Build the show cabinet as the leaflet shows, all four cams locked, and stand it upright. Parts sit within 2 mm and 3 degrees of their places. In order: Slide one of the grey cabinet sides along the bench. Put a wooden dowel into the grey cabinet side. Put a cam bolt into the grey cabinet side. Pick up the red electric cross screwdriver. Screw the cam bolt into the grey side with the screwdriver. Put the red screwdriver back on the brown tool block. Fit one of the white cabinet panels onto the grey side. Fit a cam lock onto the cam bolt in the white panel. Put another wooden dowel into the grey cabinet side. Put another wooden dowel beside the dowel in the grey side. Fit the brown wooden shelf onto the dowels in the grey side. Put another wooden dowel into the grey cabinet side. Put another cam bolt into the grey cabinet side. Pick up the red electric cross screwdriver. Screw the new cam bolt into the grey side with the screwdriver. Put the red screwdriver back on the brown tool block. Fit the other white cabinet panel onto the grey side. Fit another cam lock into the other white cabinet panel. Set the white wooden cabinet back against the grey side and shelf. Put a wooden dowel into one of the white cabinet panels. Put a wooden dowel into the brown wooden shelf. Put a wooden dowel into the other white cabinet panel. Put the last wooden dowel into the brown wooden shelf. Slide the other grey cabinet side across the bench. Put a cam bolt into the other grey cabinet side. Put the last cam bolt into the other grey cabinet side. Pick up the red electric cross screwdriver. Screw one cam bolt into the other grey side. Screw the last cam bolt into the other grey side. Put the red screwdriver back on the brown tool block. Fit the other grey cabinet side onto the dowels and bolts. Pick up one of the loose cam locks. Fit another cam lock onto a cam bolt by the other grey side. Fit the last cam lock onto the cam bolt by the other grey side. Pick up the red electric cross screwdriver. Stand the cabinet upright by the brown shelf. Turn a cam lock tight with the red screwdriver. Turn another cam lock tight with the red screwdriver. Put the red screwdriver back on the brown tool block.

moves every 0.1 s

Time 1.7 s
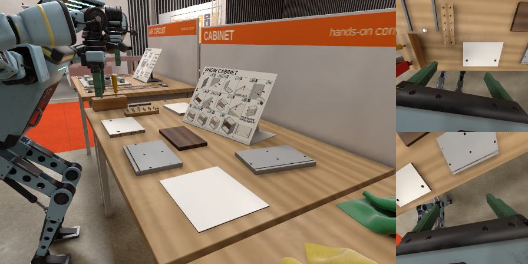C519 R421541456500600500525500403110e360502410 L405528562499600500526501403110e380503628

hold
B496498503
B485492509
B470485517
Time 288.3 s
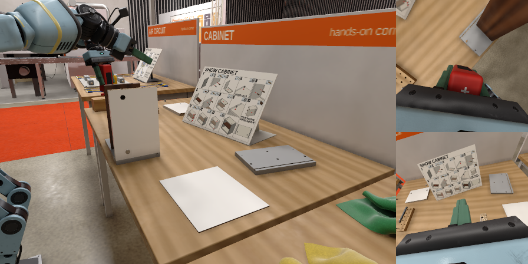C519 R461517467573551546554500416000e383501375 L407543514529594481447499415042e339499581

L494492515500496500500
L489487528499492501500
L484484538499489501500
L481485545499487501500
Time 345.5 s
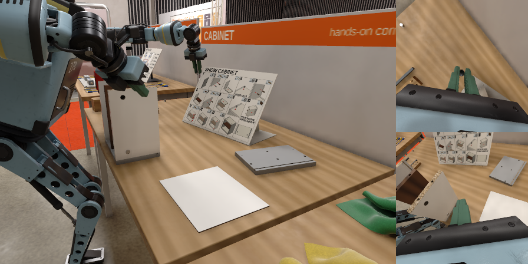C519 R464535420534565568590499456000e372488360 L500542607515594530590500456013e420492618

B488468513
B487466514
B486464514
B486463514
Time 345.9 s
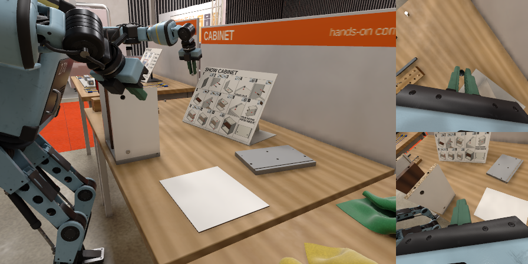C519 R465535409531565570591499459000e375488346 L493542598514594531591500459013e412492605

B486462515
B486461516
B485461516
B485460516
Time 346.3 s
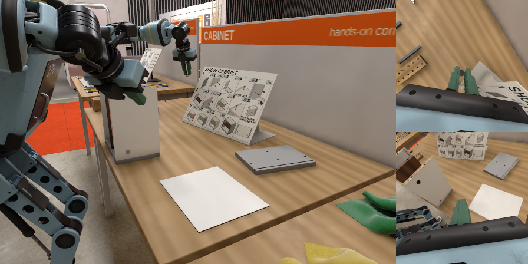C519 R467535396528565571593499464000e380488329 L486542586512594531593500464013e405492590

B485460516
B485459516
B485459516
B485460516
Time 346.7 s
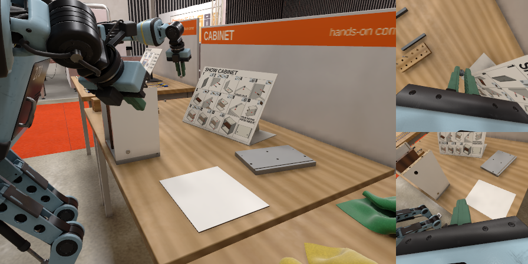C519 R469535383525565572595499468000e386488312 L479542574511594532595500468013e398492574

B485461516
B485461516
B485462516
B486463515
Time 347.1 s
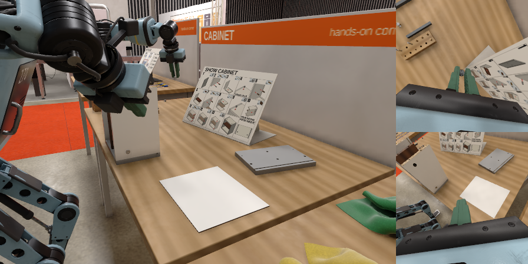C519 R472535371521565573596499473000e392488296 L473542562509594532596500473013e392492559

B486464514
B487465513
B488467513
B488469513
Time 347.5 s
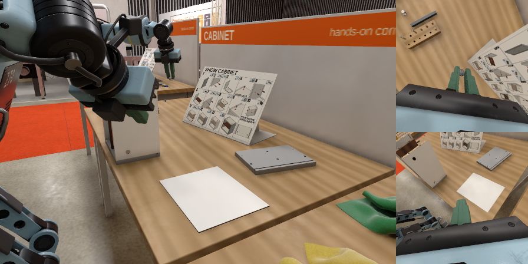C519 R474535362519565574597499476000e398488282 L469542553508594533597500476013e387492544

B488471512
B489472511
B491474510
B492477509
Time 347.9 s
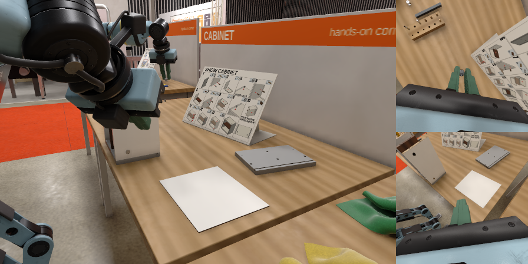C519 R477535352516564575598499480000e404488271 L464542543507594533598500480013e384492532

B492480508
B493482508
B494484507
B495487505
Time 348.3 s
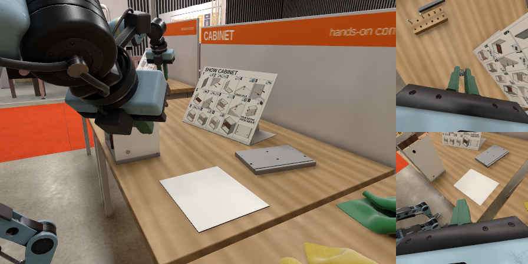C519 R479535348514565575598499482000e408488264 L462542538506594533598500482013e382492525

B496490504
B497492503
B498495502
hold
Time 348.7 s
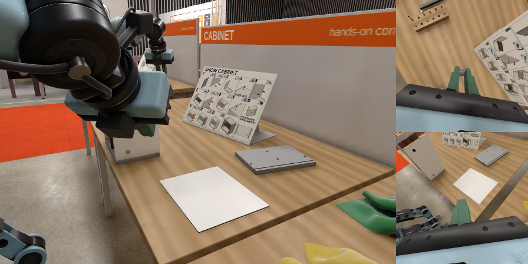C519 R480535345513564575599499483000e409488261 L461542535506594533599500483013e381492521

hold
hold
L494504501497499499500
L487509500492498498500
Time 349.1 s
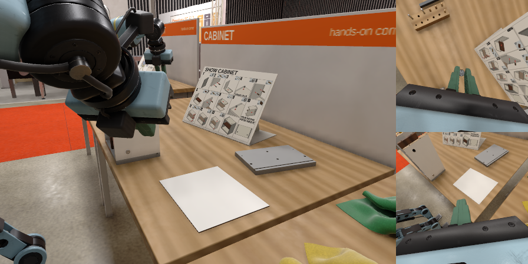C519 R480535345513565575599499483000e409488261 L460543535507595530599498484013e380493522

L475518502485497496500
L465525503479497494500
L459530502475496493500
L458531499473495493500
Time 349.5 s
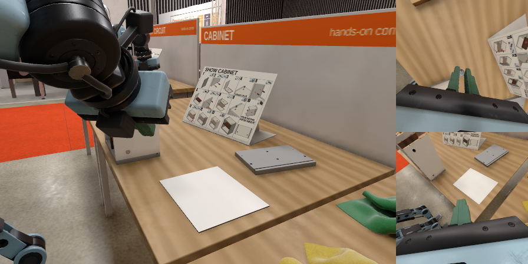C519 R480535345514565575599499483000e409488261 L445554536515599501599486492013e362500531

L459532493471494492500
L461531487470494492500e447519510
L464531480469495492500e451517505
L466531473469495491500
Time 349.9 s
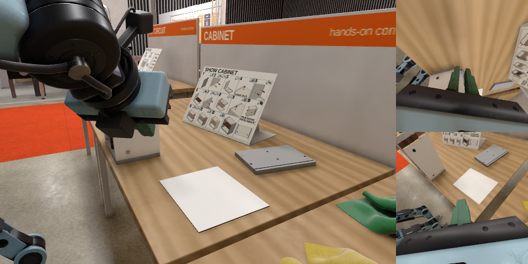C519 R480535345514564575599499483000e409488261 L429567529528588461596474510013e340509535

L471530467469494491500
L475529463470494492500
L480527459472494492500
L483525456473495492500
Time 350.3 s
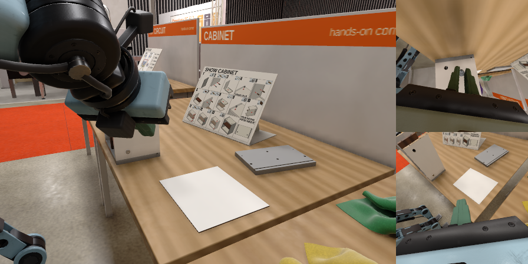C519 R480535345514565575599499483000e409488261 L419579512543560432590470531013e326518533

L486523456475495493500
L488520459477495494500
L491515470483497495500
L494510481489498497500
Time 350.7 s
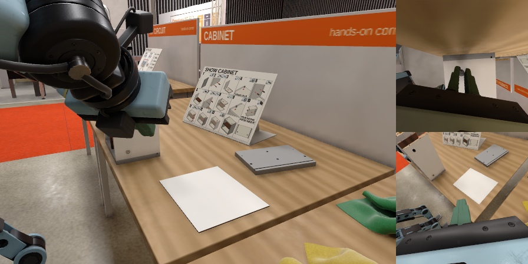C519 R480535345514565575599499483000e409488261 L414587497551534421586474544013e321527529

L497504491495499499500
hold
hold
hold
hold
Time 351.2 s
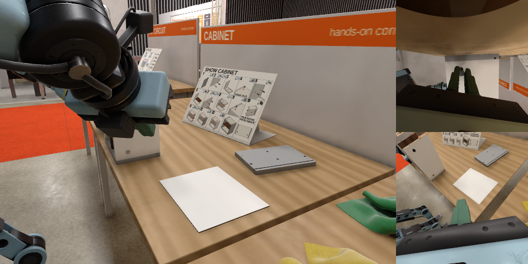C519 R480535345514565575599499483000e409488261 L414587496552532421585475546013e320529528

L502501497e499506497
L504502493e500508496
L504502491501500501500e500507497
L504501492
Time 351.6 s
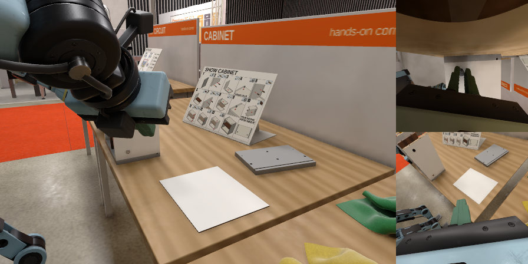C519 R480535345514565575599499483000e409488261 L415588494552533421585475545013e320531527

L502501495
hold
hold
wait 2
L501500497
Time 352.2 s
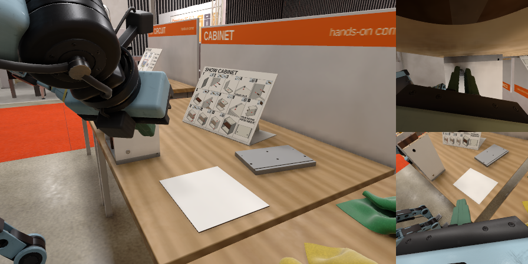C519 R480535345514565575599499483000e409488261 L416588492552533421586475545013e320532527

L502500495500500501500
hold
hold
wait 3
L501500498
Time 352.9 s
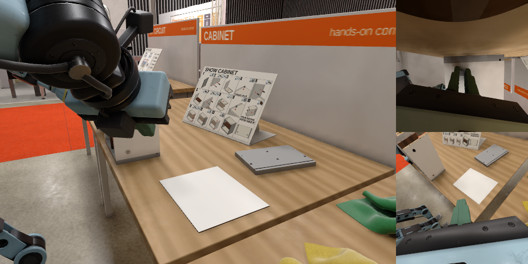C519 R480535345514565575599499483000e409488261 L416588491551534421586476545013e321532527

L502500497
L502500497
hold
hold
hold
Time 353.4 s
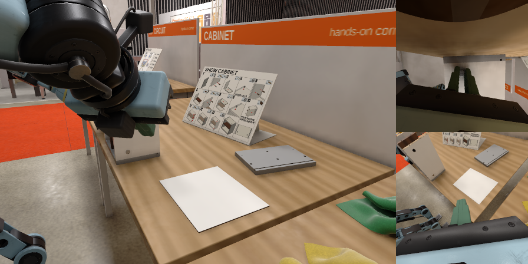C519 R480535345514565575599499483000e409488261 L417588490551534421586476545013e321532527

L500500500500500500514
L500500500500500500507
hold
hold
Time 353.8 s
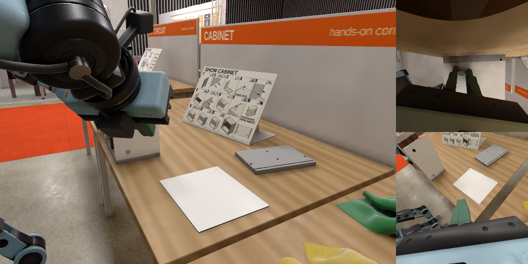C519 R480535345514565575599499483000e409488261 L417588490551534421586476545020e321532527

L499501502
L497502506
L497502508500500499500
hold
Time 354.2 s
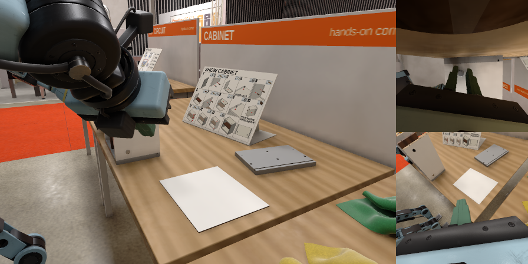C519 R480535345514565575599499483000e409488261 L416589493552533421586475545020e321532527

hold
L500500500
hold
L500500500500500500480
hold
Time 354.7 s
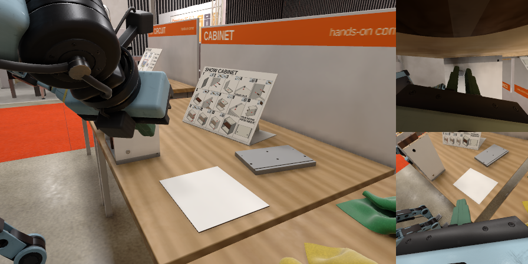C519 R480535345514565575599499483000e409488261 L416589493552533421586475545016e321532527

hold
hold
L501500497
L503500493501500501500
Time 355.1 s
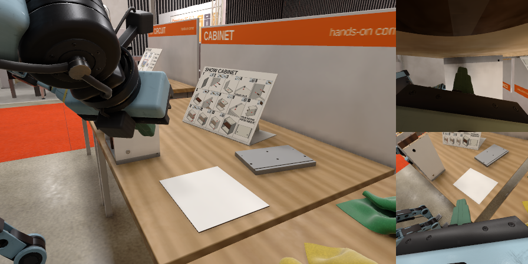C519 R480535345514565575599499483000e409488261 L416589492551533421586475545000e321532527

L503501492
hold
hold
hold
L495500509
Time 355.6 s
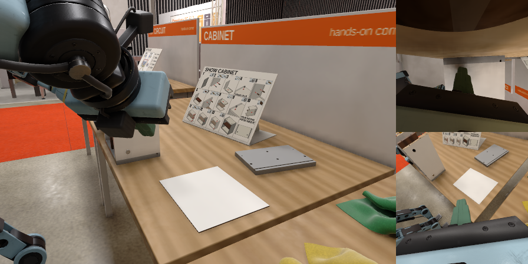C519 R480535345514565575599499483000e409488261 L417589490551534421586475545000e321533527

L491500518
L489500523
L489500521
L493500514
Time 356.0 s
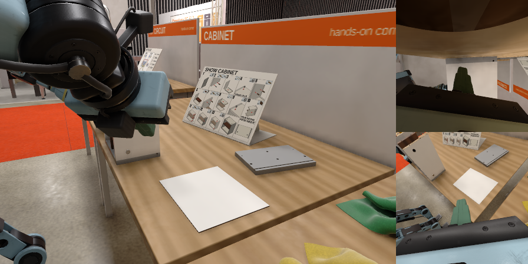C519 R480535345514565575599499483000e409488261 L412589499551534421586475545000e319531527

hold
hold
hold
hold
R505502504497498499540
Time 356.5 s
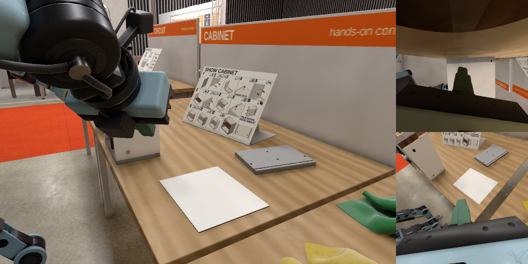C519 R480535345514565575599499483000e409488261 L412589500551534421586475545000e319531527

R511504509493495499540
R520508518486491498540
R529512524481487497540
R533519527478485497540
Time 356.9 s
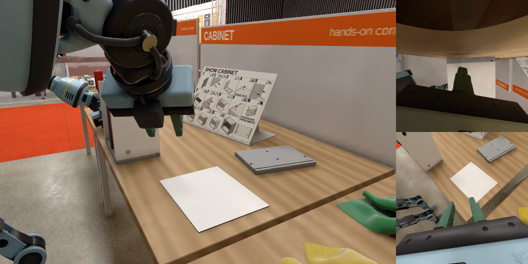C519 R488538352507577563600494497042e427491266 L411589500551534421586475545000e319531527

R533525527478485497540
R531531525479486496540
R529536523480487496535
R527540521481488497500e543518544
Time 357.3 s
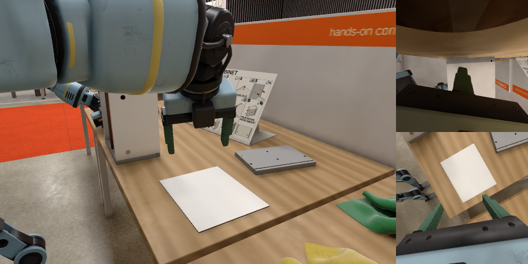C519 R499549362500591541598492518092e452502283 L412589500551534421586475545000e319531527

R526542520483489497500e536514543
R525543518485490497500
R523545517485490497500
R521544515486491497500
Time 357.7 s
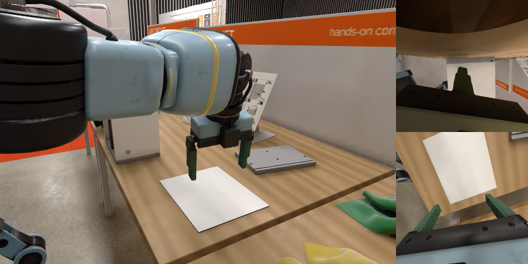C519 R511569372499599515593495537106e465509302 L412589500551534421586475545000e319531527

R519540514488492497500
R514531509491494498500
R509520505494496499500
R505509502497498499500
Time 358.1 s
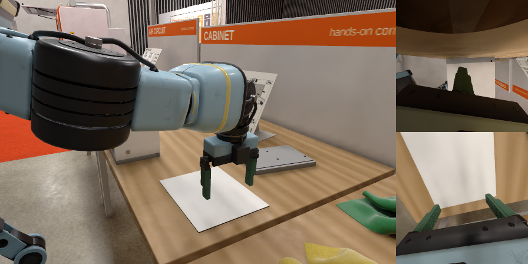C519 R517582377501600501589499546106e470514316 L412589500551534421586475545000e319531527

hold
hold
hold
hold
R501508499
